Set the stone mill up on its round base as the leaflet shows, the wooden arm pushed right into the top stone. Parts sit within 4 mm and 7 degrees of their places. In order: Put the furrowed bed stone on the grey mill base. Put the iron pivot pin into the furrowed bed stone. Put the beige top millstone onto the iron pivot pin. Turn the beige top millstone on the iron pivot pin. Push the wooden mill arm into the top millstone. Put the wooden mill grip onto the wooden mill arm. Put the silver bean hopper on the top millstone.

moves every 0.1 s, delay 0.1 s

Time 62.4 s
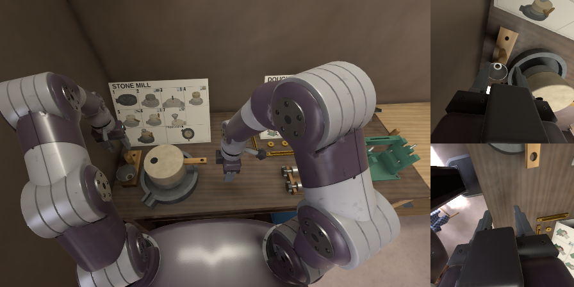C555 R514657327497600500495500600050e531541292 L407662359500600500598500519050e427557311

R544503478500500497500
R539503480
R530502484
R520502489500500498500
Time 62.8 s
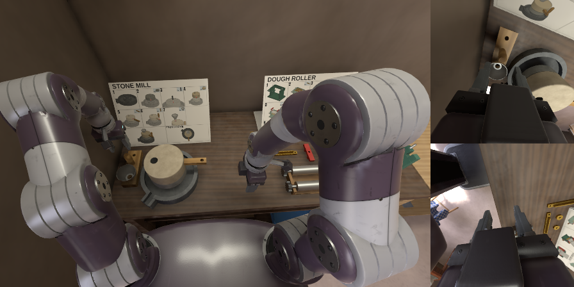C555 R530658319498600500495500600050e538539287 L407662359500600500598500518050e427557311

R511501494
hold
hold
hold
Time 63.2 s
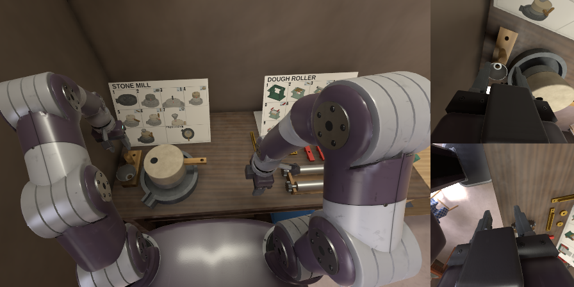C555 R532659318500600500495500600050e539539286 L407662359500600500598500518050e427557311

L500510499
L500521499
L501531500
L501534500500500500500
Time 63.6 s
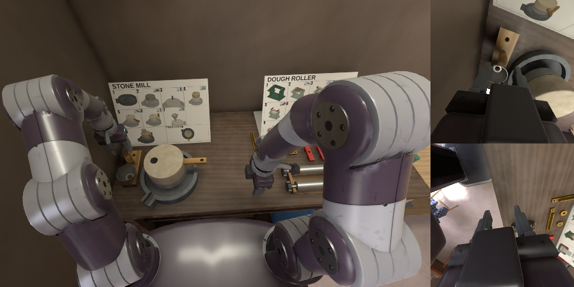C555 R532659318500600500495500600050e539539286 L407670359500600500598500518050e425562315

L501531499
L500524498
L500517498
L501511499
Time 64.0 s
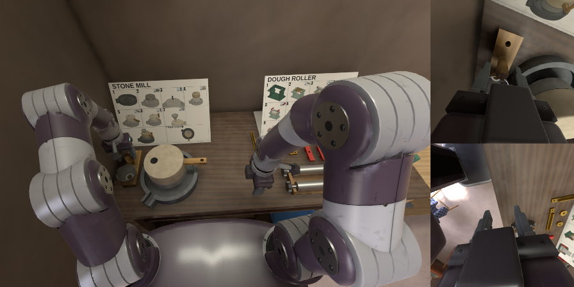C555 R533659318500600500495500600050e539539286 L407681359500600500598500518050e423569319

L501505499
hold
hold
hold
L501499500500500500460
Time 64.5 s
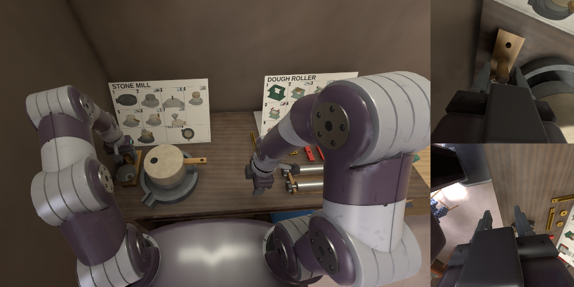C555 R532659318500600500495500600050e539539286 L407683359500600500598500518050e423570319

L501499500500500500460
L500499499500500500468
L500499499
hold
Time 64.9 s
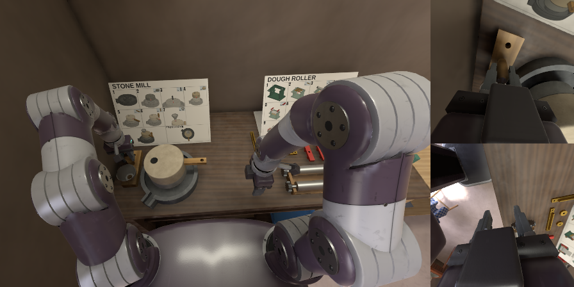C555 R532659318500600500495500600050e539539286 L407683359500600500598500518026e423570319

hold
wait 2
L501494499
L501485499
L501471499500501500500
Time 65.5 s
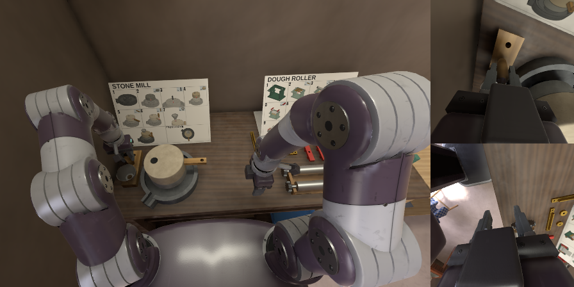C555 R533659318500600500495500600050e539539286 L407681359500600500598500518026e424568318

L501457499500502500500
L506449498500505500500
L513448497499508499500
L522451496499510499500
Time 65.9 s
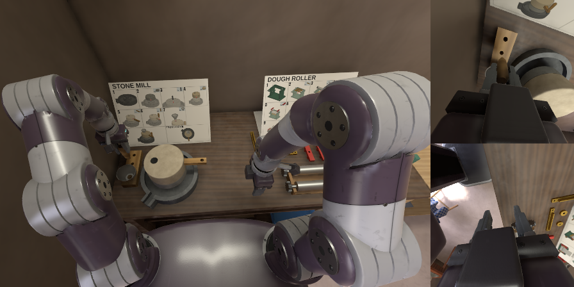C555 R533659318500600500495500600050e539539286 L409661358500600501599500511026e428556311

L531456495499510500500
L539461494499510500500
L544467493499510499500
L548473493500511499500
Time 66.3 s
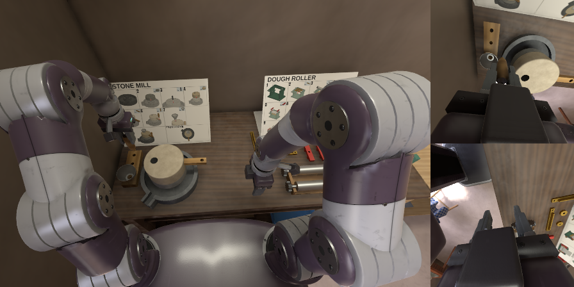C555 R532659318500600500495500600050e539539286 L424645356499600500600501497026e438546302

L550478492500511499500
L552483492499510499500
L554487492499510499500
L554490492500511499500
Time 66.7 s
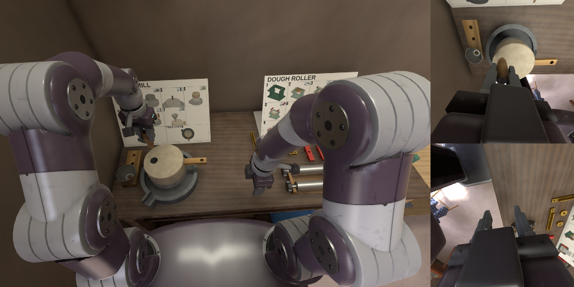C555 R532659318500600500495500600050e539539286 L443638354499600500599501483026e445542297

L554493491500511499500
L555497491500510499500
L555500492499510499500
L553504493499510499500
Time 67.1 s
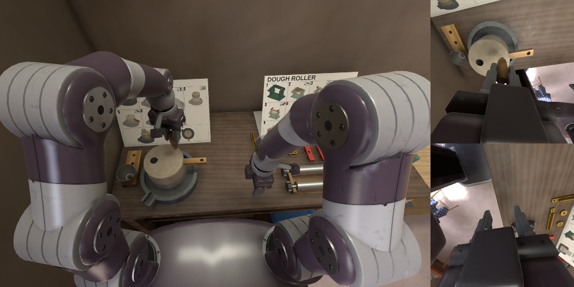C555 R532659318500600500495500600050e539539286 L466636350499600501595501468026e454540293

L549508493500510499500
L539511494500508499500
L525512495500506499500
L513510497
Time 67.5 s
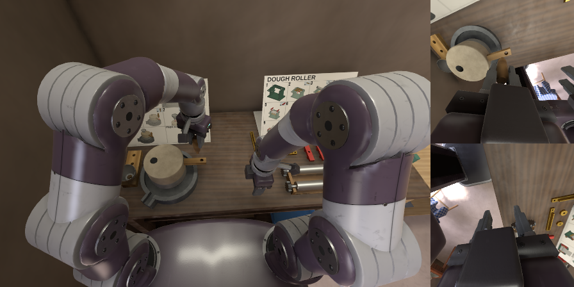C555 R532659318500600500495500600050e538539286 L485640347499600500590501456026e463543295

L505505498
hold
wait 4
L499500499
hold
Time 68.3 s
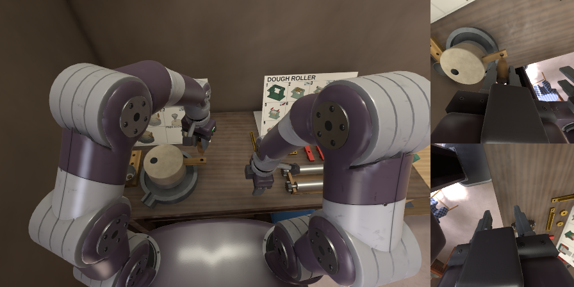C555 R532659318500600500495500600050e538539286 L486642347500600500589500455026e464543296

hold
L499499499
hold
L499501499
L499509498
L499517498
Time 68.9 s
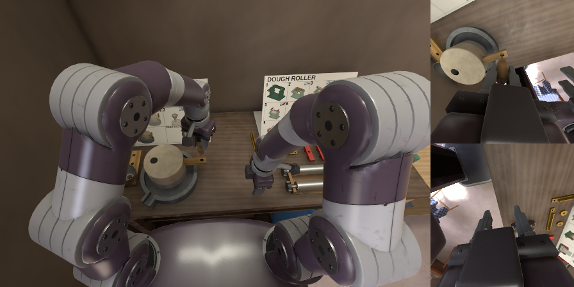C555 R532659318500600500495500600050e538539286 L486644347500600500589500455026e464544297

L499519498
L499517499
L500515499
L500512499
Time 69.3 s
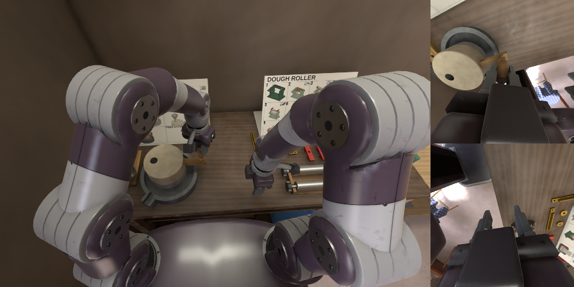C555 R532659318500600500495500600050e538539286 L486651347500600500589500455026e465546299

L499510499
L499509499
L500505499
L500501499
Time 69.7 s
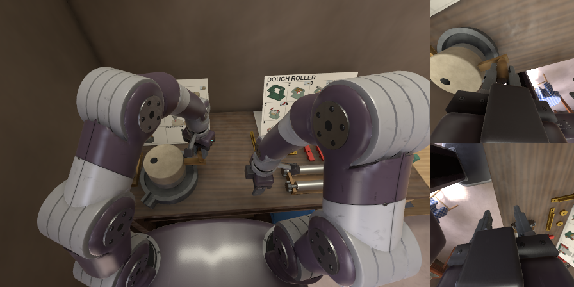C555 R532659318500600500495500600050e538539286 L486655347500600500589500455026e466549302

hold
hold
L500499499500501500540
L500499499500501500540
L500499499500500500540
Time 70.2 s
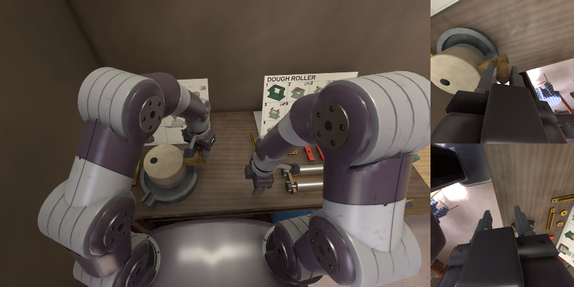C555 R532659318500600500495500600050e538539286 L486655347500600500589500454065e466549302

L499499499500500500529
hold
hold
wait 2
L500495499
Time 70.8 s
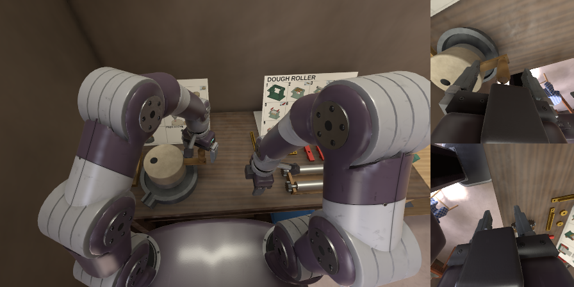C555 R532659318500600500495500600050e538539286 L485655347500600500589500454094e466549302

L500488499
L497478499500497500500
L493468498500493500500
L480470497500487500500
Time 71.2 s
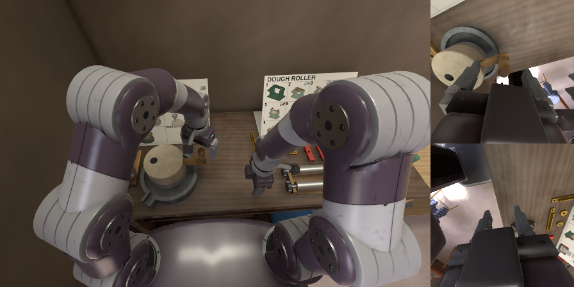C555 R532659318500600500495500600050e538539286 L484647347500600500591500459094e464545297

L463483496500480500500
L451496496500474500500
L446503496500472500500
L446507495500472500500
